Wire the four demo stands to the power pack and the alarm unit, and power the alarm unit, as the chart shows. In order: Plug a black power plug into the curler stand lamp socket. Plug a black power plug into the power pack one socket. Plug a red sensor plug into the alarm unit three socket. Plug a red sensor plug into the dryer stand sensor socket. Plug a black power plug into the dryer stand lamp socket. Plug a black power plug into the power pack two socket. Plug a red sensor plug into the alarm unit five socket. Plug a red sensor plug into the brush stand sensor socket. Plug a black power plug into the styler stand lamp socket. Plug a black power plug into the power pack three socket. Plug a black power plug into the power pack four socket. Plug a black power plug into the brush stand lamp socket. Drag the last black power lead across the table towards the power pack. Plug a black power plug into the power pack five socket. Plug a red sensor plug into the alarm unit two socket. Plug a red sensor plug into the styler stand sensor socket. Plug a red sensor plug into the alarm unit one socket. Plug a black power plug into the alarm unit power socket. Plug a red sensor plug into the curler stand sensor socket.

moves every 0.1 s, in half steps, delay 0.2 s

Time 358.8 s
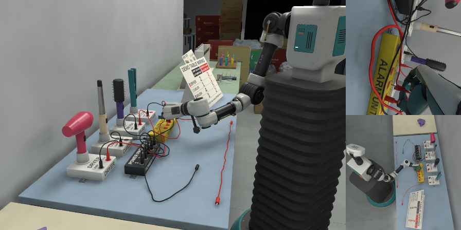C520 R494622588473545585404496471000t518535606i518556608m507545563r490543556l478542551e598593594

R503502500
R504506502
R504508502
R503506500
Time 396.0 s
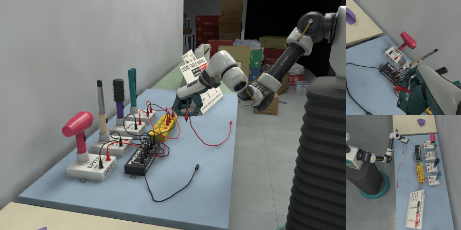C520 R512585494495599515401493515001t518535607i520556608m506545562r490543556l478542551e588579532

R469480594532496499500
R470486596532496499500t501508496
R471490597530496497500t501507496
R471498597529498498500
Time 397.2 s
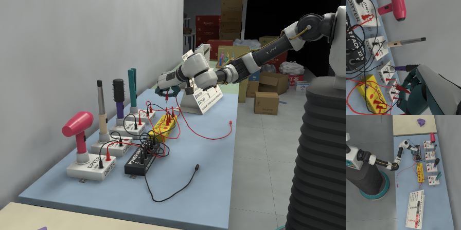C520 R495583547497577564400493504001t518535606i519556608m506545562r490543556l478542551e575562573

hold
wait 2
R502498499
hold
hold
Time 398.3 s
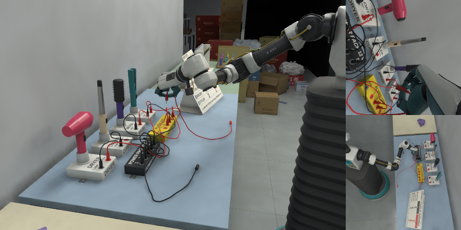C520 R494584552497576565400493504001t518535606i519556608m506545562r490543556l478542551e574553582

R489562581528498501500t501508496i502492495
R500584566529496498500
R509598551529494495500t501509495i501491494
R510602540526494495500t501511494i501489493
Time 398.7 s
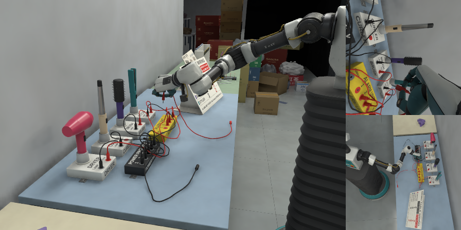C520 R491594570496564577400492501001t519535606i520556608m506545562r490543556l478542551e578555586

R509598526522496496500t501512494i502488492
R506586511519496498500t501514493i502487491
R504566499512496499500t501515492i503486491
R505542496
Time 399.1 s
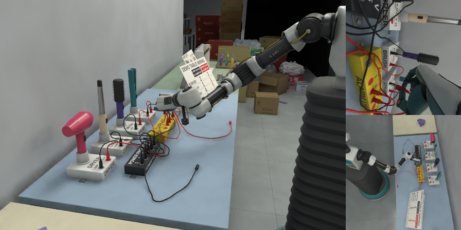C520 R492614578496550587400496498001t519535606i519556608m506545562r490543556l478542551e586572576

R503520498t501513493i503487492
Rt501508496i502491495
Rt500506497i501493496
hold
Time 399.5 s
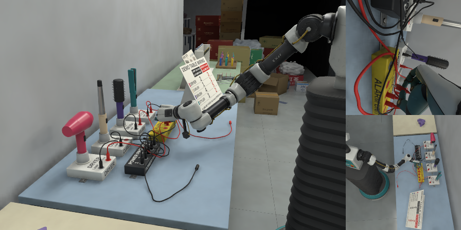C520 R492622578495547588400497496000t518535606i519556608m506545562r490543556l478542551e587575572

hold
hold
hold
R502494499
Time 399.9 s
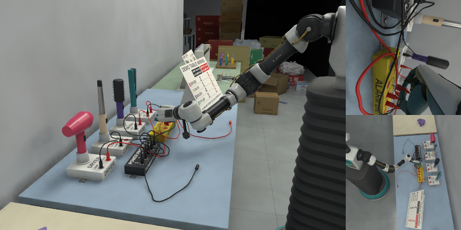C520 R492622578495547588400496496001t518535606i519556608m506545562r490543556l478542551e587575571

hold
R502494499
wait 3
R503498500
R504504502
R504508502
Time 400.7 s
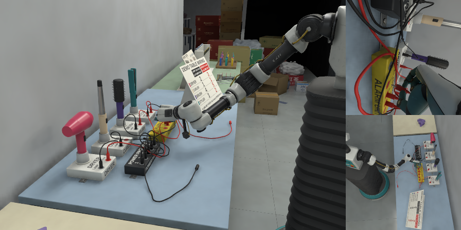C520 R492622578495547588400496496001t518535606i519556608m506545562r490543556l478542551e587575572

R504506499
R503504500
R503504500
R502504499
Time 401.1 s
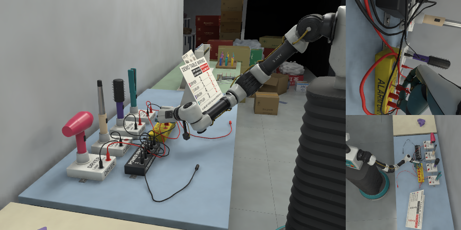C520 R492624579495547588400496496001t518535606i519556608m506545562r490543556l478542551e588576571

R503504498
hold
Rt501509496i502491494
Rt502511495i503489493
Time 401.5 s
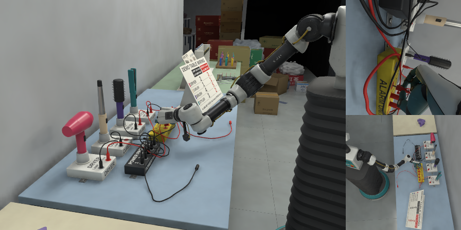C520 R492625579495547588400496496001t517535606i519556608m506545562r490543556l478542551e588576570

Rt502512494i503488492
Rt502514493i503486491
R502500499503500500500t503518490i504483488
R502504499507502500500t503523485i505479483
R502506496510502500500t504524485
R502510493510500500500i505477482
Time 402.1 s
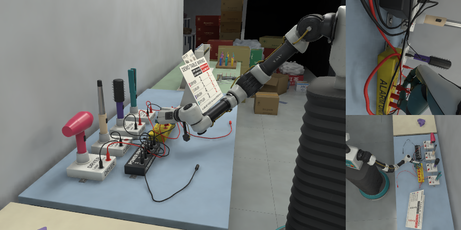C520 R492625579495546589400496496001t517535606i519556608m506545562r490543556l478542551e588577568

R501514494510498500500
R502516496508498501500
R503518498504500499500
R503520498
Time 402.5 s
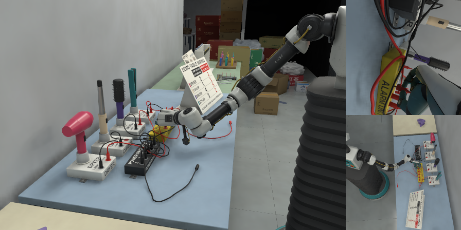C520 R492626578495540592400496496000t517535606i519556608m506545562r490543556l478542551e588578564

R504522499
R506520501500500500500t505524483
hold
hold
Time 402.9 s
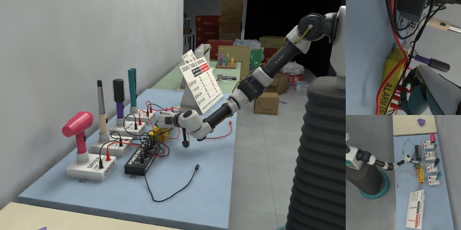C520 R492628578495538592400496496000t515535606i519555608m506545562r490543556l478542551e587579561

hold
R503504500
R502498499500500497500t506524484i505477482
R502496499t505518489i504483488m500499503r500499502l500499501
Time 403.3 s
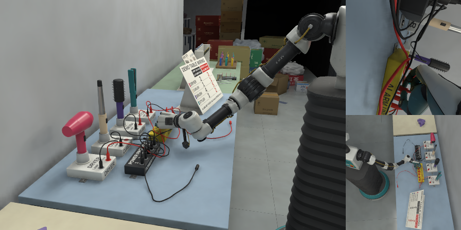C520 R492628578495538592400495496000t515536606i519556608m506545562r490543556l478542551e588579561

Rt503505497i500497496m500499506r500499504l501499503
R502498496t502495501i499507499m500499510r500498508l501498507
R502496493t502494500i499509499r500499505l500499505
R502492486t502493501i499509500l500499502
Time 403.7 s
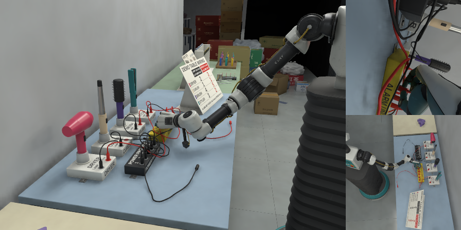C520 R492628578495538592400496496000t516535606i519556608m507544567r490542559l478541553e588579562

R503482478498500501500t501496500i500504500m500500502r500500502l500500502
R505472466490500500500t500499500m500500502
R506460458483502500500t500501500r500500502
R507450452474502499500l501500501
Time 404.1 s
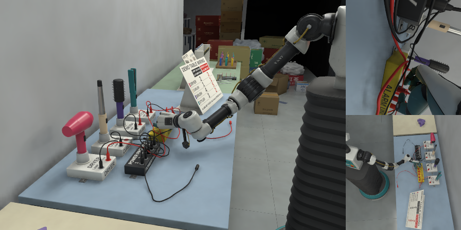C520 R492626574495539592400496496011t518528606i518565607m507543573r490541564l478539558e588579562

R508446451466504498500i500499501r500499501
R508444451463506498500
R510444450462506499500t499497500i499502500
R514446449462506499500
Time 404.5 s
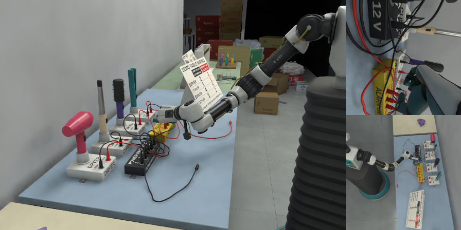C520 R493617564497557582400496499010t518529607i518565608m506543575r490540566l479539559e586575568

R519446448464506499500
R521448444467508500500t500499500i500501500
R524452436472508499500
R532456423483508500500
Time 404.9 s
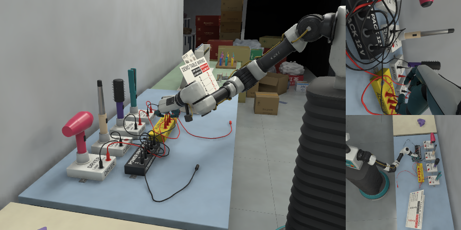C520 R496608553500577564400497503014t517526606i517567608m507543575r490540566l479539559e582569574

R538460411494510499500
R543472402499510498500
R545486401502510499500
R549504403502510499500
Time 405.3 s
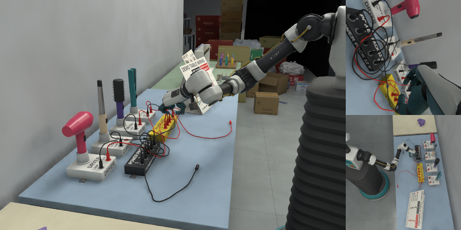C520 R503600536503583555401497510014t517526606i517567608m507543575r490540566l479539559e583575559

R550516407502510499500
R548532411502510499500
R546546418502510499500
R542562426499510498500
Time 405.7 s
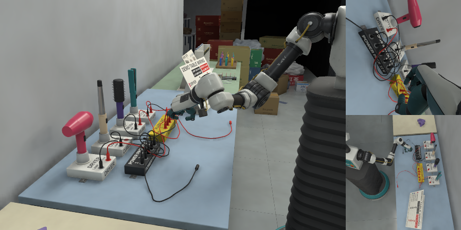C520 R512601518507583555401498517014t517526606i517567608m507543575r490540566l479539559e589581541

R536574435499508498500
R530586447499508498500
R524592459499508498500
R516586475499506498500
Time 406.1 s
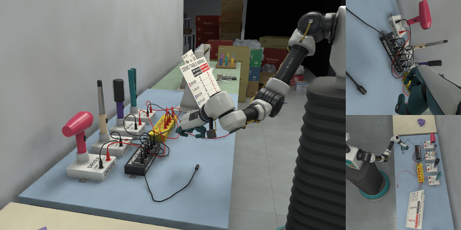C520 R521616501513583555403499524014t517526606i517567608m507543575r490540566l479539559e598583521

R510578487499504498500
R506556495
R504538499
R503516500
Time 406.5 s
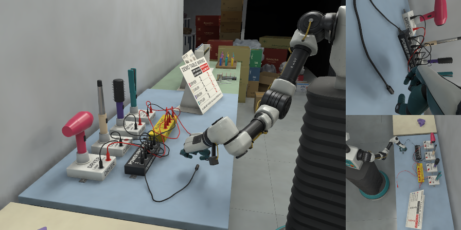C520 R524633496517582554404501528014t517526606i517567608m507543575r490540566l479539559e600582515

hold
hold
hold
hold
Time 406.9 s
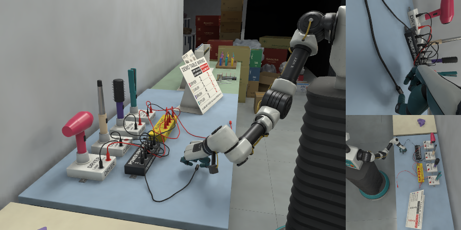C520 R524637496516583554404501528014t517526606i517567608m507543575r490540566l479539559e600582515

hold
hold
R502496503
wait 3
R503506500498502501500
R503516500498504501500
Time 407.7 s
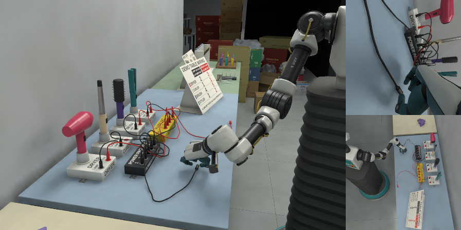C520 R524637496516583554404501528014t517526606i517567608m507543575r490540566l479539559e600582515

R504516499
R503510500
R503504500
hold
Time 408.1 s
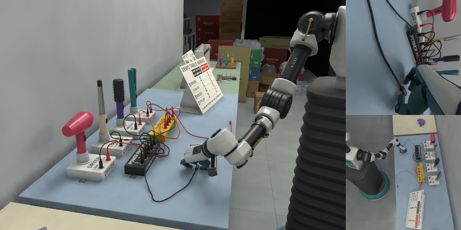C520 R524641496517583553405501530014t517526606i517567608m507543575r490540566l479539559e600581514

R503500500
Rt500505500i500496501
hold
Ri501495500
Ri501495500
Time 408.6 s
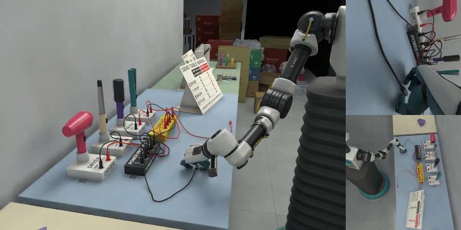C520 R524641496517583553405500530010t517530606i517565608m507543575r490540566l479539559e599581514

Rt501501500i501495500
Rt500502500i500495500
Rt500503500i500496501
Rt500503500i500496501
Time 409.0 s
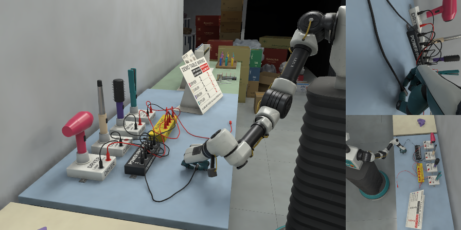C520 R524641496517583553405500530005t517532606i518560607m507543575r490540566l479539559e599581514

Rt500503500i500496501
Rt500500499i500499499
Rt501502498i501497498m500500498r500500498l500500499
Rt501505496i501494496m500500497r500500497l500500497
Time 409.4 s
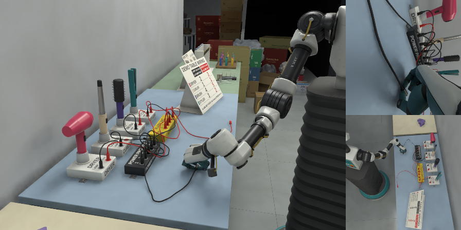C520 R524641496517583553405500530002t517534607i518558608m507543575r490540566l479539559e599581514

Rt501506497m500500497
Rt501506498m500500497r500500497l501500497
Ri501493498m500500497r500500497
Rm500500497l501501498
Rm500500497r500500497l500500498
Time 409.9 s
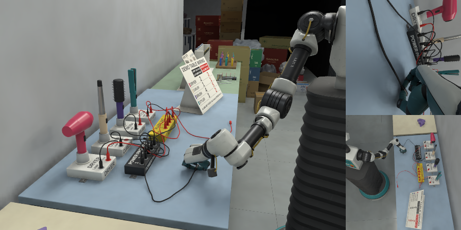C520 R524641496517583553405500530002t518534606i518558607m507544571r490540562l479539556e599581514

hold
R504494502t501510495i502490495m500500497r500501498l500500498
R504482502t502514492i503487492m500500497r500501498
R501462502497504502500t501512493i502489493m500500497
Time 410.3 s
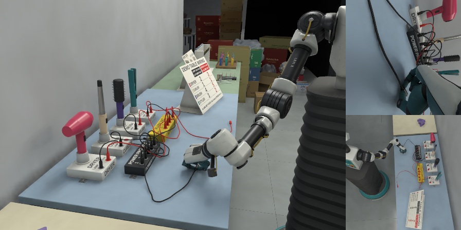C520 R524641496517583553405501530002t518534606i518557608m507544567r490540559l479540553e599581514

R501446502493506508500t501509496i502491496m500501497r500501498l500501499
R502434503485510514500t500507497i501493497
R505428506480514520500t501508496i502492496r499501499l500501499
R503424508478516524500t501510495i502491494r499502499l500501499
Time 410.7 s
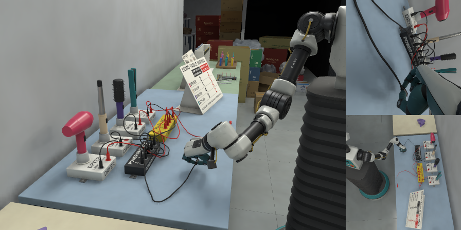C520 R524632496515587548406498533002t518534607i519557608m507545563r490541557l479541552e601583518

R503428508478516524500t501511494i502490493
R503432508478518524500t501513494i502488493
R503436508478518524500t501514493i502487492
R502438509477518525500t502516492i503486491
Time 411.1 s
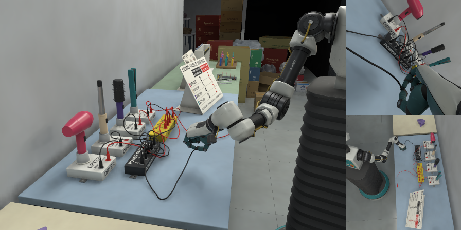C520 R524618497503595531412488546002t517534607i518557608m507545563r490543556l478542551e602586525

R502440509477518525500t501511494i502489493
R502442509478518524500t502509495i501490494
R500444510477516523500t501507497i501493496
R498444511477516525500
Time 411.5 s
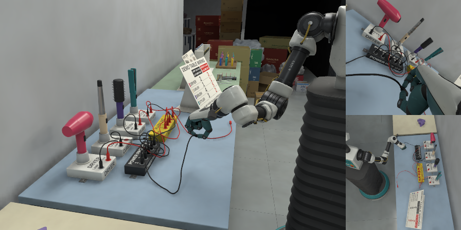C520 R523607498490598517420482558002t517534607i518557608m507545563r490543556l478542551e602588530

R500444513477518525500
R498446514477518525500
R493450518478516524500
R493462518482512519500
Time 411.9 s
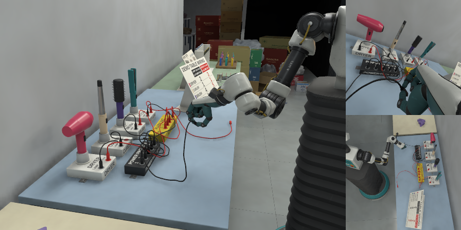C520 R522596500474597502431480570002t517534607i518557608m507545563r490543556l478542551e601588534

R497478510
R501492502
hold
hold
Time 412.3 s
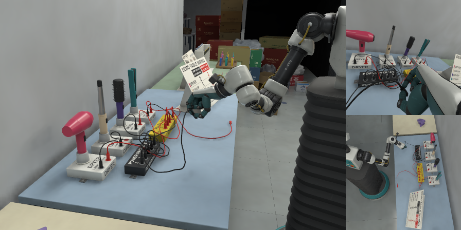C520 R520590502464593494439481577002t517534607i518557608m507545563r490543556l478542551e599588539

R502498499500502500500
hold
R503496500
hold
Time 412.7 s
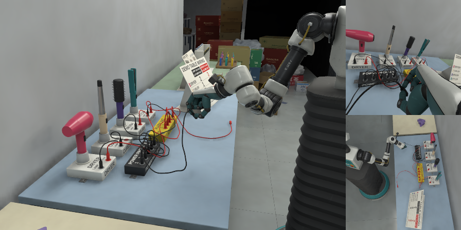C520 R520590502464593495439481577002t517534607i518557608m507545563r490543556l478542551e599588539

B502500497
B508499488
B517497475
B526494462
B534492451
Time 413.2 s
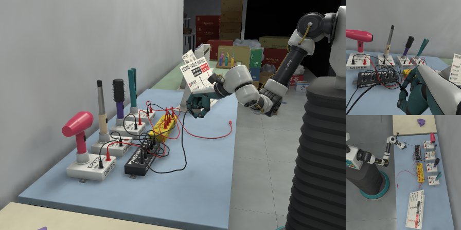C520 R519589505464593495441481579002t517534607i518557608m507545563r490543556l478542551e598588539

B540491441
B544490435
B546489433
B546489432
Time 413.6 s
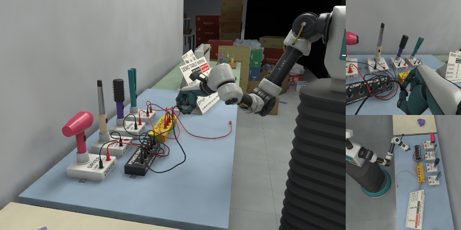C520 R505590519464593501454481587002t517534607i518557608m507545563r490543556l478542551e589587541

B544490434
B541491439
B536492447
B530494456
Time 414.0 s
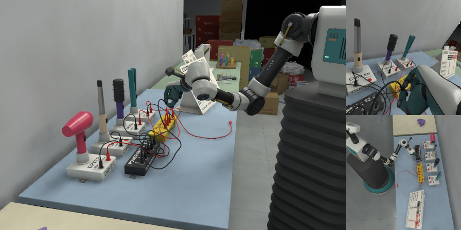C520 R494590537465593508470481593002t517534607i518557608m507545563r490543556l478542551e581588544

B522495467
B513497481
R507494500501500502500
Rt501507497i502492495
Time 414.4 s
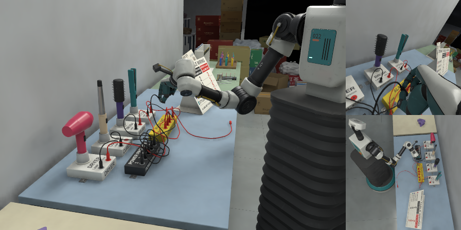C520 R487590553466593513483481597002t517534607i518557608m507545563r490543556l478542551e575588548

hold
R500498497
hold
hold
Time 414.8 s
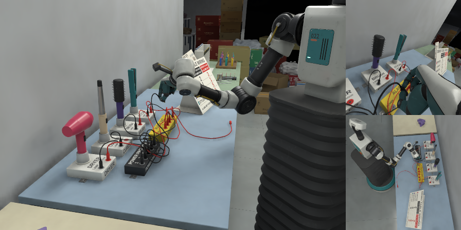C520 R488589554465593513484480597002t517534607i519557608m507545563r490543556l478542551e575588547

hold
hold
hold
R503502518497504510500
